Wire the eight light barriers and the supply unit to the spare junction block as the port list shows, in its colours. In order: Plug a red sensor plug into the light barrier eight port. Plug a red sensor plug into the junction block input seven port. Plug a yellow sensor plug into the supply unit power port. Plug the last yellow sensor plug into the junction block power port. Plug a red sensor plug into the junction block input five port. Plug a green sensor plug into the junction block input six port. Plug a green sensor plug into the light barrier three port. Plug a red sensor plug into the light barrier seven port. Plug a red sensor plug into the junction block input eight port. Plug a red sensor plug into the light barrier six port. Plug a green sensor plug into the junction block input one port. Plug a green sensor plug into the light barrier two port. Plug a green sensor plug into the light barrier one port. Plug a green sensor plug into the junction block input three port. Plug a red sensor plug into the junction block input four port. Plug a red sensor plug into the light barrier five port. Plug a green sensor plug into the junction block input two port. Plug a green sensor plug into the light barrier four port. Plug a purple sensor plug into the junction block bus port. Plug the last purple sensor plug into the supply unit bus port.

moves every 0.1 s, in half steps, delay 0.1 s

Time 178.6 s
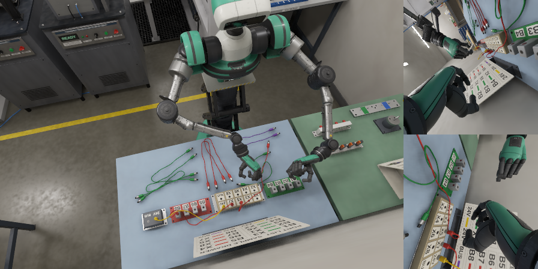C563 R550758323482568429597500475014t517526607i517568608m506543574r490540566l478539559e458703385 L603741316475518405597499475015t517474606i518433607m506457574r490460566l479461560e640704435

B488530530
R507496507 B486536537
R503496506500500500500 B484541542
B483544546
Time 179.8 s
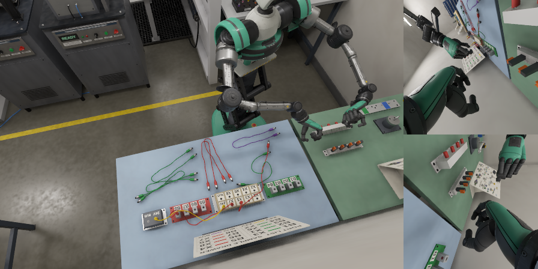C563 R639758377508568427599500511014t517526607i517568608m506543574r490540566l478539559e532703402 L692741390511517402599500511015t517474606i518433607m506457574r490460566l479461560e683704515

L495498497500500500500 B492522522
B495514514
B498506506
hold
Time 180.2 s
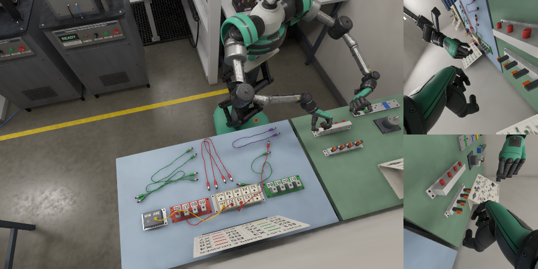C563 R651757389512568427599500516014t517526607i517568608m506543574r490540566l478539559e540703406 L703740404516517403599500516015t517474606i518433607m506457574r490460566l479461560e687704525

hold
hold
hold
hold
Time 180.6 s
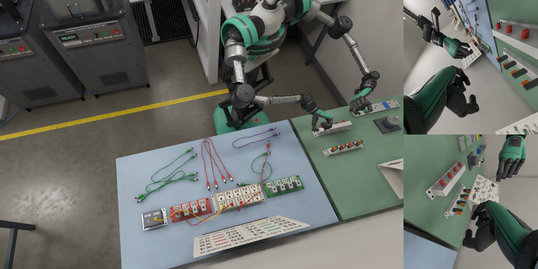C563 R651758388512568428599500516014t517526607i517568608m506543574r490540566l478539559e540703406 L702741403516517403599500516015t517474606i518433607m506457574r490460566l479461560e687704525

hold
hold
hold
R488496495506506500500
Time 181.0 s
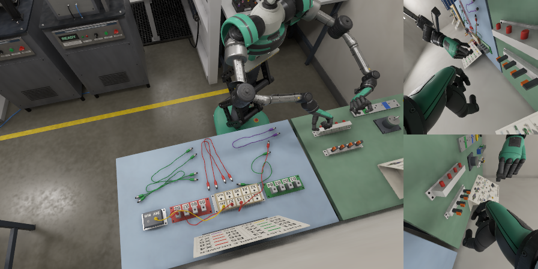C563 R651758388512568428599500516014t517526607i517568608m506543574r490540566l478539559e540703406 L703741404516517403599500516015t517474606i518433607m506457574r490460566l479461560e687704525

R475494493511512501500t500498500i500502500
R453488486521522500500
R430488479530530500500
R410486471540540499500
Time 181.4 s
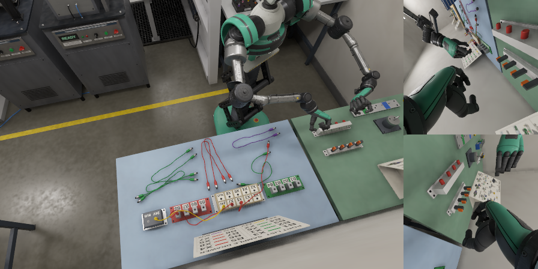C563 R644757386504576435600499505017t517525607i517569608m506543574r490540566l478539559e533701405 L703741404516517403599500516015t517474606i518433607m506457574r490460566l479461560e687704525

R398490467545544497500
R394494466547546493500e420474504
R391498466546548488500
R393502464543548485500
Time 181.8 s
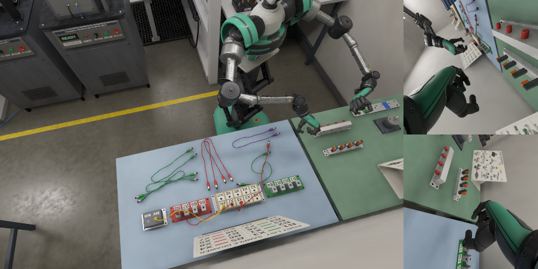C563 R622756380491592462596498474017t517524607i517570608m506543574r490540566l478539559e517696406 L702741403516517403599500516015t517474606i518433607m506457574r490460566l479461560e687704525

R393510467543546483500
R393516467542546478500
R394520466540548475500
R398530467537548472500
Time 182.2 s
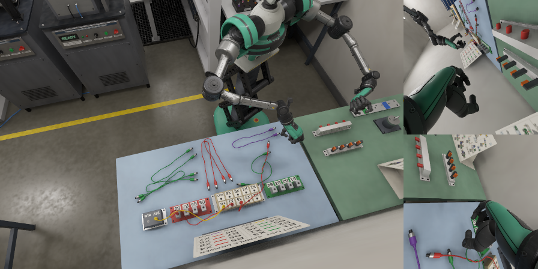C563 R601758375497600494582499443017t517524607i517570608m506543574r490540566l478539559e499692413 L702741404516517403599500516015t517474606i518433607m506457574r490460566l479461560e687704525

R401540470533546468500
R409554474530546465500
R422564476527546465500
R441572483523542466500
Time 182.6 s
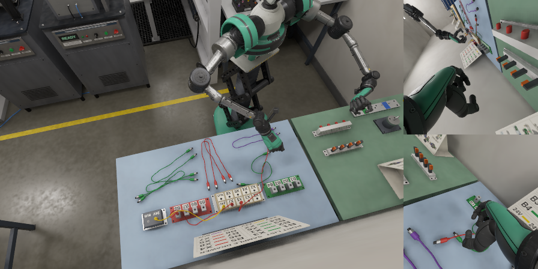C563 R582767370522596515558499418017t517524607i517570608m506543574r490540566l478539559e487689420 L702741404516517403599500516015t517474606i518433607m506457574r490460566l479461560e687704525

R460570488517536468500
R476556494513528475500
R489536499508518485500
R497516500503508492500
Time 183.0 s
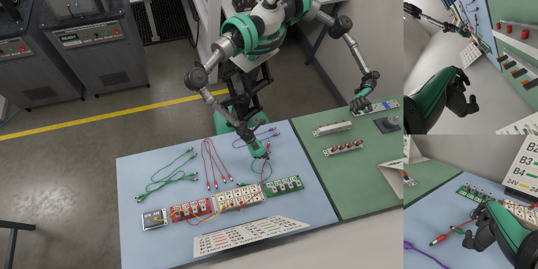C563 R575780368545588518536500407017t517524607i517570608m506543574r490540566l478539559e486691421 L702741403516517403599500516015t517474606i518433607m506457574r490460566l479461560e687704525

hold
hold
R500500500
R501502501
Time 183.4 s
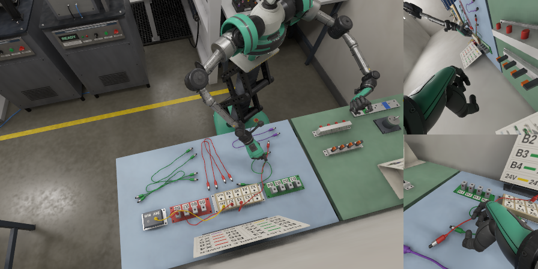C563 R575781368547586517535500406017t517524607i517570608m506543574r490540566l478539559e486692421 L702741404516517403599500516015t517474606i518433607m506457574r490460566l479461560e687704525

R508512506500502500500
R516524512
R526540517500504500500
R531550520500506500500
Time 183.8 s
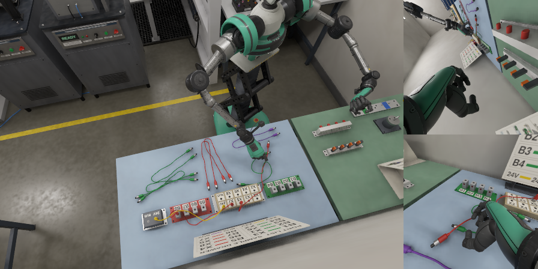C563 R578786370548586517533500406017t517524607i517570608m506543574r490540566l478539559e488696421 L702741404516517403599500516015t517474606i518433607m506457574r490460566l479461560e687704525

R525550516e520544498
R514544506499504501500
R507530502
R501522504
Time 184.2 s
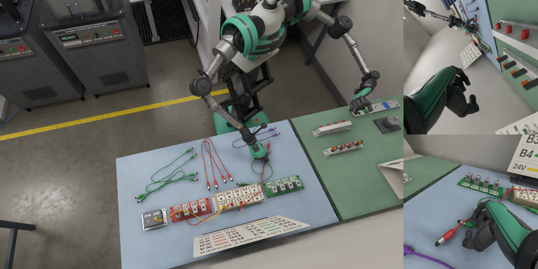C563 R582795372548587515531500405017t517524607i518570607m506543574r490540566l478539559e491704421 L702741403516517403599500516015t517474606i518433607m506457574r490460566l479461560e687704525

R499510501i499500500
Ri499500501
Rt500505500i500496501
hold
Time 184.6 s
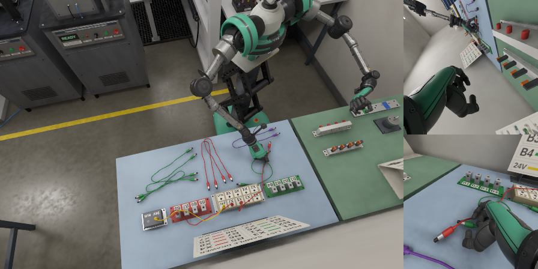C563 R582795372548587514531499405016t518525606i517569607m506543574r490540566l478539559e492705421 L702740404516517403599500516015t517474606i518433607m506457574r490460566l479461560e687704525

Ri500498501
Ri499501500
hold
Rt500501500
